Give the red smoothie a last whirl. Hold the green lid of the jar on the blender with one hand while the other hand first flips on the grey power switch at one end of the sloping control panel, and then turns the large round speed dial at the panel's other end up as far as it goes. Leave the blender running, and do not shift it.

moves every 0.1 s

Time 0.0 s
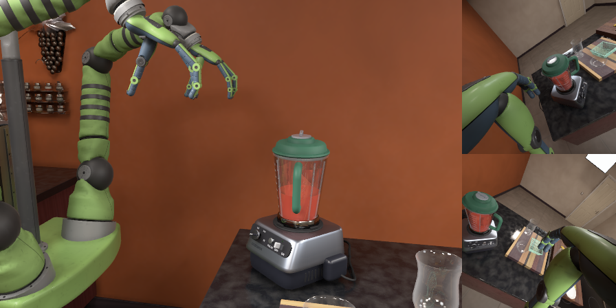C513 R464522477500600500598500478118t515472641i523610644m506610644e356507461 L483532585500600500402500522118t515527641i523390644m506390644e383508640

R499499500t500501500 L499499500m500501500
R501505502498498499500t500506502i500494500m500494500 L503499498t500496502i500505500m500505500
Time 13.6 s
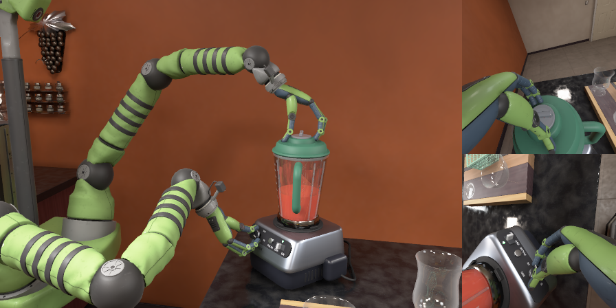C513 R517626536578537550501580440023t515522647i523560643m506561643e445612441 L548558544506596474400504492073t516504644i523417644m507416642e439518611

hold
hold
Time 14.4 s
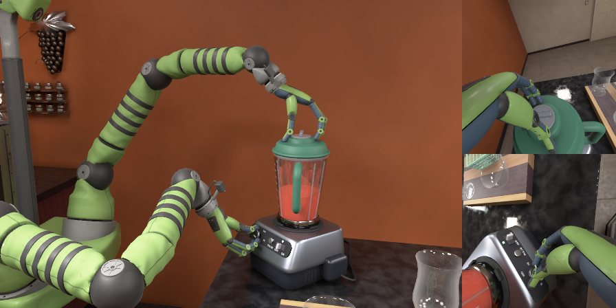C513 R517626536578537550501580440023t515522647i523560644m506561643e445612441 L548558544506596474400504492073t516504644i523417644m507416642e439518611

hold
hold
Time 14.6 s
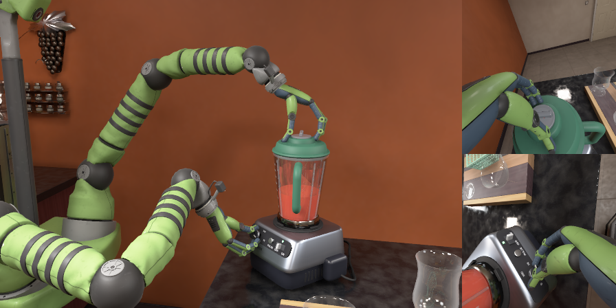C513 R517626536578537550501580440023t515522647i523560644m506561643e445612441 L548558544506596474400504492073t516504644i523417644m507416642e439518611

hold
hold
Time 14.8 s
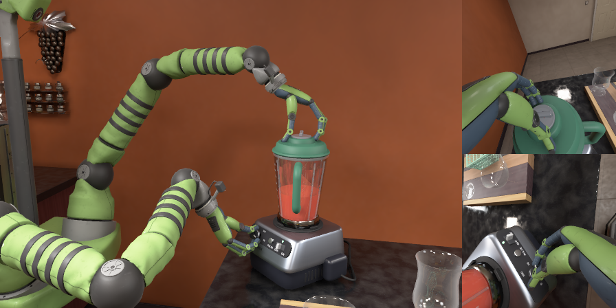C513 R517626536578537550501580440023t515522647i523560644m506561643e445612441 L548558544506596474400504492073t516504644i523417644m507416642e439518611

Rt504517500i499489496m500495498 L497509500i500503500m499502501
Rt501505500i500497499m500499499 L498507499t500499500i500501500m500501500
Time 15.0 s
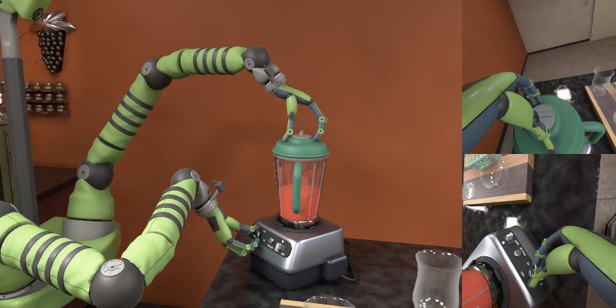C513 R517626536578537550500580440023t515522647i523560644m506561643e445612441 L548558544506596474400504492073t516504644i524417644m507416642e439518611

R499501500t500499500i500501500m500501500 L498504499t500501500i500499500m500499500
R498501500t500499500i499501500m500502500 L499501499t500502500i500499500m500499500
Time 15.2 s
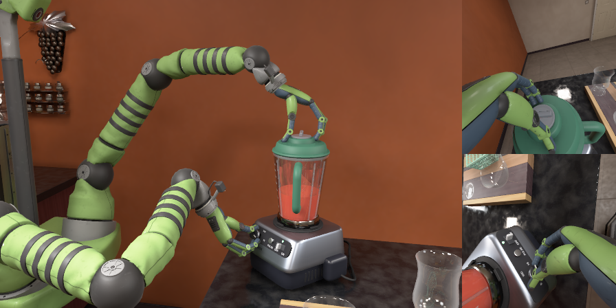C513 R517626536578537550500580440026t515521647i523561644m506562643e445612441 L548558544506596474400504492073t516504644i524416644m507415642e439518610

R495499497t500498500i499502500m500502500 L499496498t500503499i500498500m500498500
R491496495t500498500i500502500m500503500 L499491498500500501500t500503499i500498500m500497501
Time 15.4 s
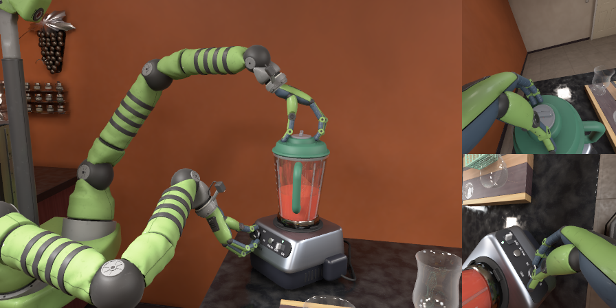C513 R517627536578537550500580440028t515519647i523562644m506563643e445612441 L548558544505597474400503492076t516505644i524415644m507414642e440519610

R484492490t500494500i500506500m500506500 L498481499t500507499i499492500m500493501
R477489486t500488499i500511500m500511500 L496471501t499510501i499488500m499488501
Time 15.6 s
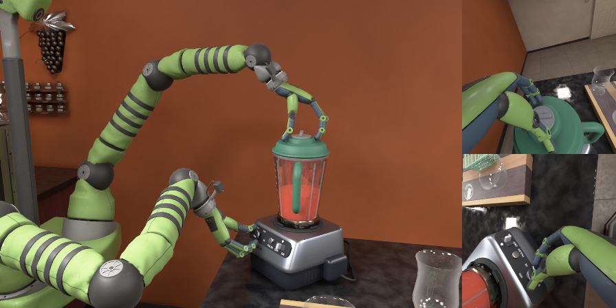C513 R515626535578537550500580440033t515517647i523565644m506565643e444612439 L549557544504597474400502492081t516508644i524412644m507411643e440519609

R470486482t500485498i500515500m500515500 L491463504t499515499i500484500m499485501
R466484479t500483498i500517500m500517500 L486459506t499518496i500484499m499483500
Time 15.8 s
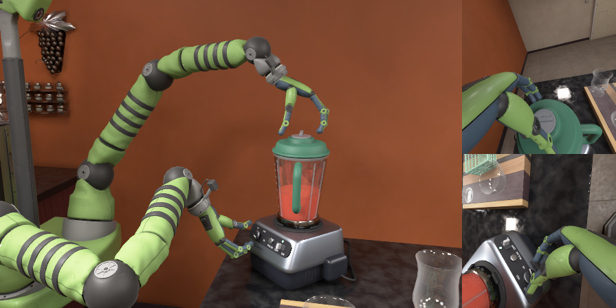C513 R511624533578537550500580441050t515508646i523574644m506574643e442611436 L548551544504597474400502492099t516515645i523402644m507402643e440519609

R463482477t500483497i500517500m500517500e482480473 L478459511t500513496i500488500m500488500
R463482477t500483499i500517500m500517500e480475472 L472461514
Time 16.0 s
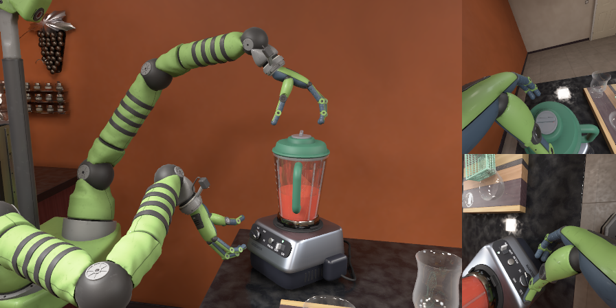C513 R505621529578537550500580441072t515498645i523585644m506586643e440609432 L545545545504597474400502492118t515526641i523392644m506392643e439518609

R466484479t500486499i500513500m500512500e480475473 L468467518m500498500
R470486482t500491499m500507500e481476477 L466474518
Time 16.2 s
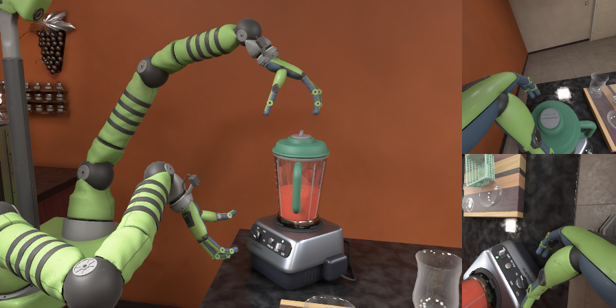C513 R500619525578537550500580440092t515488644i523595644m506596644e437605428 L541539548504597474400503492118t516528641i523390644m506390643e435516611

R478489487e484478481 L470482516
R484493491e487479486 L476488513
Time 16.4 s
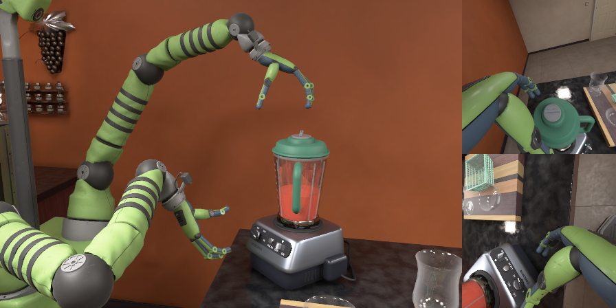C513 R496617523578537550500580441099t515484643i523598644m506598644e434601425 L536536551504597474400503492118t516528641i523390644m506390643e431514614

R491496495e491485490 L485493508
L492497505
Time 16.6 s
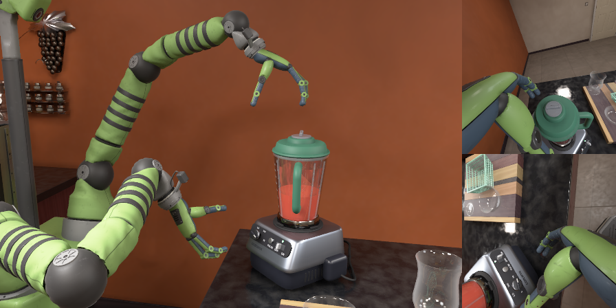C513 R494616522578537550500580440097t515485645i523598644m506598644e432598423 L533534552504596474400503492118t516528641i523390644m506390643e428513616

hold
hold
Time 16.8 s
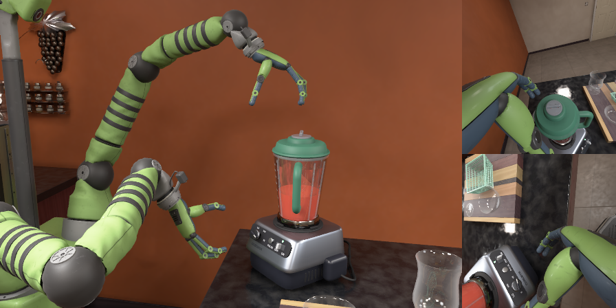C513 R494616521578537550500580440099t515484643i523598644m506598644e432597422 L532534553504597474400502492118t516528641i523390644m506390643e428513616

hold
hold
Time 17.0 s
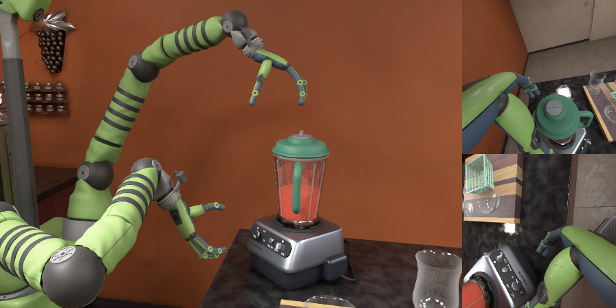C513 R494616521578537550500580440099t515484643i523598644m506598644e432597422 L532534553504597474400502492118t516528641i523390644m506390643e428513616

hold
hold
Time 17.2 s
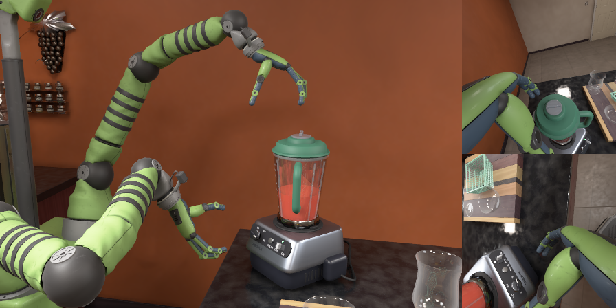C513 R494616521578537550500580440099t515484643i523598644m506598644e432597422 L532534553504597474400502492118t516528641i523390644m506390643e428513616

hold
hold
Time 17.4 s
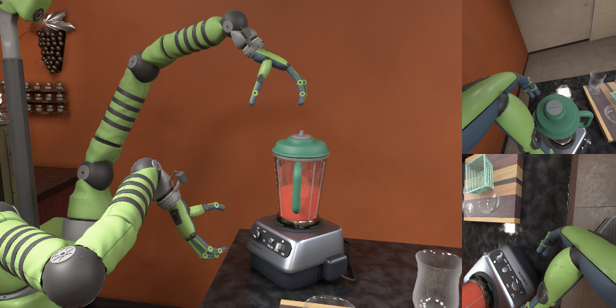C513 R494616521578537550500580440099t515484643i523598644m506598644e432597422 L532534553504597474400502492118t516528641i523390644m506390643e428513616

hold
hold
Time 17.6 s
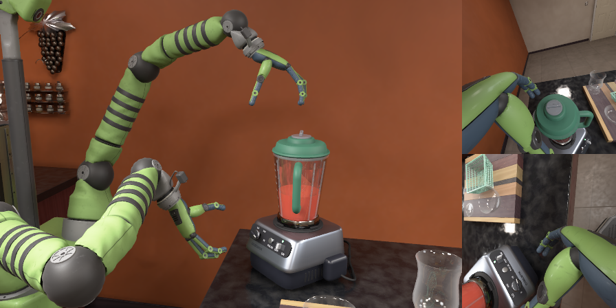C513 R494616521578537550500580440099t515484643i523598644m506598644e432597422 L532534553504597474400502492118t516528641i523390644m506390643e428513616

hold
hold
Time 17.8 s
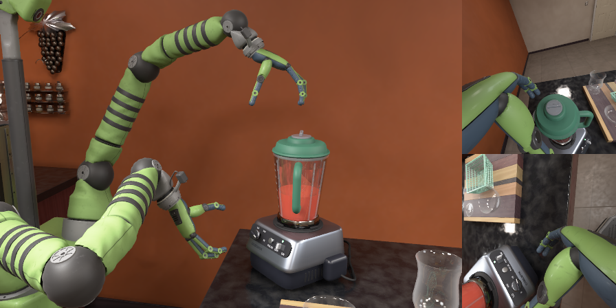C513 R494616521578537550500580440099t515484643i523598644m506598644e432597422 L532534553504597474400502492118t516528641i523390644m506390643e428513616

hold
hold
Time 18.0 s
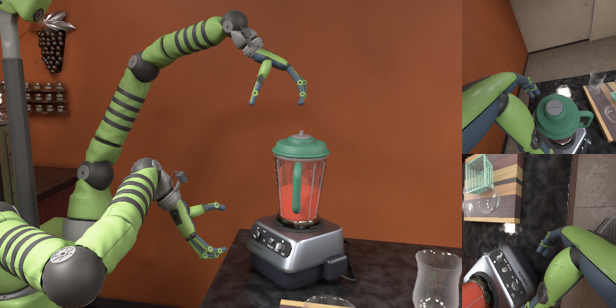C513 R494616521578537550500580440099t515484643i523598644m506598644e432597422 L532534553504597474400502492118t516528641i523390644m506390643e428513616

hold
hold
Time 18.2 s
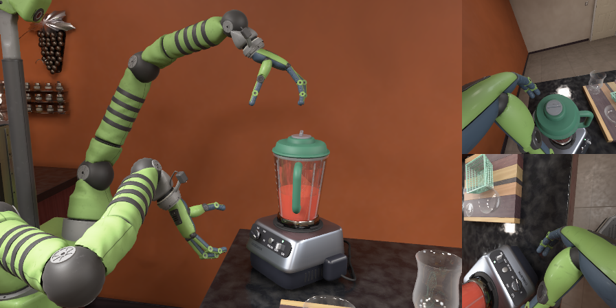C513 R494616521578537550500580440099t515484643i523598644m506598644e432597422 L532534553504597474400502492118t516528641i523390644m506390643e428513616

hold
hold
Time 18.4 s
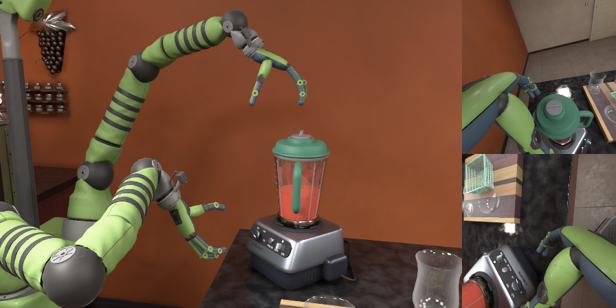C513 R494616521578537550500580440099t515484643i523598644m506598644e432597422 L532534553504597474400502492118t516528641i523390644m506390643e428513616

hold
hold
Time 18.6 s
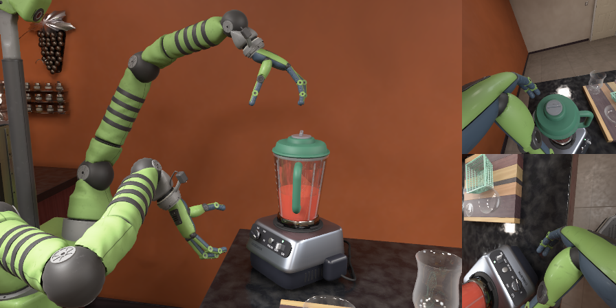C513 R494616521578537550500580440099t515484643i523598644m506598644e432597422 L532534553504597474400502492118t516528641i523390644m506390643e428513616

hold
hold
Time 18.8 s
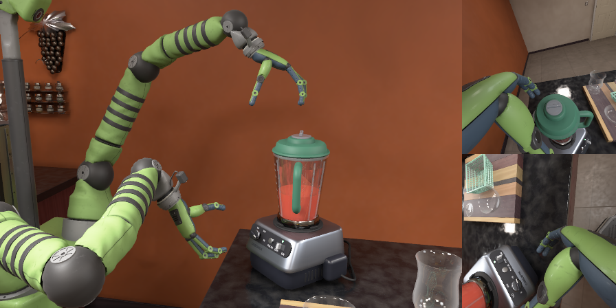C513 R494616521578537550500580440099t515484643i523598644m506598644e432597422 L532534553504597474400502492118t516528641i523390644m506390643e428513616

hold
hold
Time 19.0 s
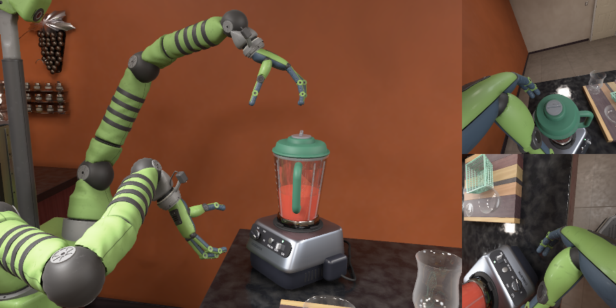C513 R494616521578537550500580440099t515484643i523598644m506598644e432597422 L532534553504597474400502492118t516528641i523390644m506390643e428513616

hold
hold
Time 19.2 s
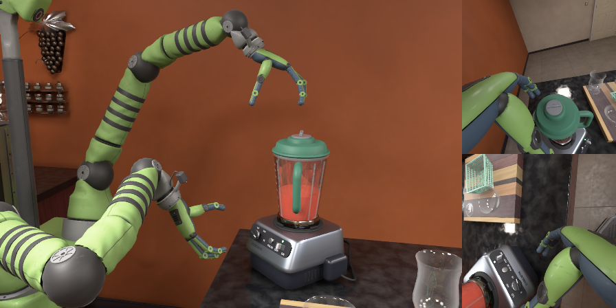C513 R494616521578537550500580440099t515484643i523598644m506598644e432597422 L532534553504597474400502492118t516528641i523390644m506390643e428513616

hold
hold
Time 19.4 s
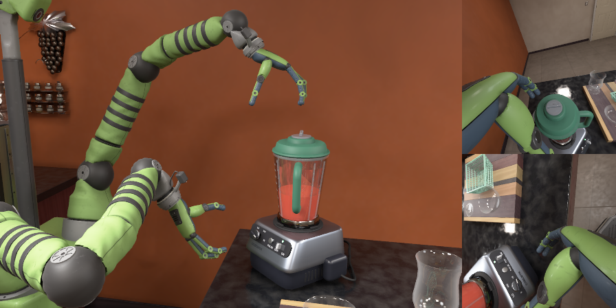C513 R494616521578537550500580440099t515484643i523598644m506598644e432597422 L532534553504597474400502492118t516528641i523390644m506390643e428513616

hold
hold
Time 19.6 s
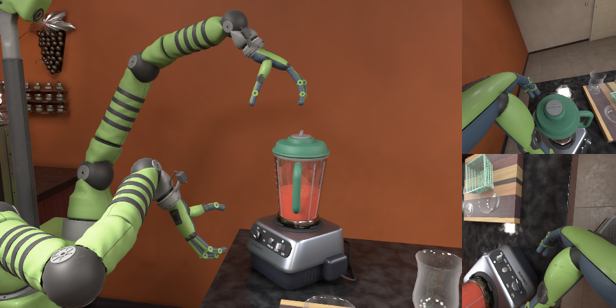C513 R494616521578537550500580440099t515484643i523598644m506598644e432597422 L532534553504597474400502492118t516528641i523390644m506390643e428513616

hold
hold
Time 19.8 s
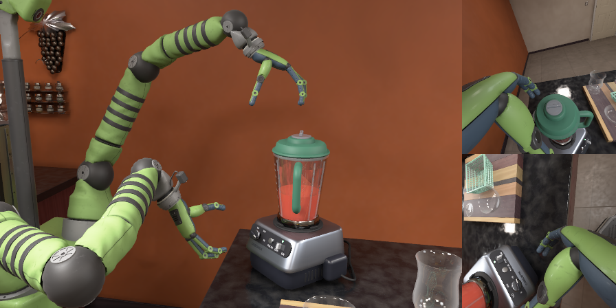C513 R494616521578537550500580440099t515484643i523598644m506598644e432597422 L532534553504597474400502492118t516528641i523390644m506390643e428513616

hold
hold
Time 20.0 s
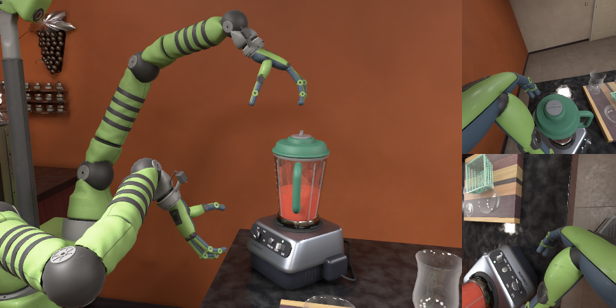C513 R494616521578537550500580440099t515484643i523598644m506598644e432597422 L532534553504597474400502492118t516528641i523390644m506390643e428513616

hold
hold
